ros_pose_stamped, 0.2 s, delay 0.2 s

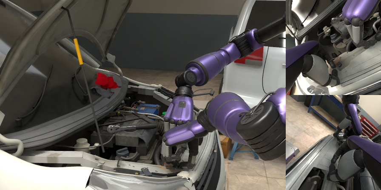R 638 -71 10, 0 7 -100, 0 100 7, 0, tips 29 62 196, 32 97 199, 10 76 130, -17 70 115, -37 68 104. L 639 140 10, 7 1 -100, -100 3 -7, 0, tips 29 -63 196, 32 -96 199, 11 -76 130, -17 -70 115, -37 -69 104. Camera 442 1545 726, 23 -93 -27, -97 -24 1
right_pose: {position: {x: 0.6380, y: -0.0706, z: 0.0098}, orientation: {x: 0.002, y: -0.999, z: -0.034, w: 0.002}}
right_gripper: {position: 0.0000}
right_thumb: {thumb_x: 0.0294, thumb_y: 0.0623, thumb_z: 0.1961}
right_index: {index_x: 0.0321, index_y: 0.0967, index_z: 0.1994}
right_middle: {middle_x: 0.0103, middle_y: 0.0756, middle_z: 0.1296}
right_ring: {ring_x: -0.0173, ring_y: 0.0701, ring_z: 0.1153}
right_little: {little_x: -0.0370, little_y: 0.0681, little_z: 0.1042}
left_pose: {position: {x: 0.6390, y: 0.1400, z: 0.0099}, orientation: {x: -0.695, y: 0.718, z: -0.022, w: 0.026}}
left_gripper: {position: 0.0000}
left_thumb: {thumb_x: 0.0294, thumb_y: -0.0627, thumb_z: 0.1961}
left_index: {index_x: 0.0315, index_y: -0.0965, index_z: 0.1995}
left_middle: {middle_x: 0.0112, middle_y: -0.0757, middle_z: 0.1296}
left_ring: {ring_x: -0.0170, ring_y: -0.0703, ring_z: 0.1152}
left_little: {little_x: -0.0370, little_y: -0.0686, little_z: 0.1040}

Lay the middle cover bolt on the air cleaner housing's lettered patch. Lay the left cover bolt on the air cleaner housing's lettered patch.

right_pose: {position: {x: 0.6377, y: -0.0706, z: 0.0100}, orientation: {x: 0.067, y: -0.997, z: -0.032, w: 0.002}}
right_thumb: {thumb_x: 0.0304, thumb_y: 0.0670, thumb_z: 0.1937}
right_index: {index_x: 0.0329, index_y: 0.0900, index_z: 0.1957}
right_middle: {middle_x: 0.0108, middle_y: 0.0762, middle_z: 0.1221}
right_ring: {ring_x: -0.0172, ring_y: 0.0702, ring_z: 0.1088}
right_little: {little_x: -0.0361, little_y: 0.0691, little_z: 0.0991}
left_pose: {position: {x: 0.6388, y: 0.1404, z: 0.0098}, orientation: {x: -0.714, y: 0.699, z: -0.021, w: 0.026}}
left_thumb: {thumb_x: 0.0304, thumb_y: -0.0667, thumb_z: 0.1942}
left_index: {index_x: 0.0324, index_y: -0.0914, index_z: 0.1967}
left_middle: {middle_x: 0.0113, middle_y: -0.0749, middle_z: 0.1233}
left_ring: {ring_x: -0.0170, ring_y: -0.0703, ring_z: 0.1102}
left_little: {little_x: -0.0361, little_y: -0.0696, little_z: 0.0995}
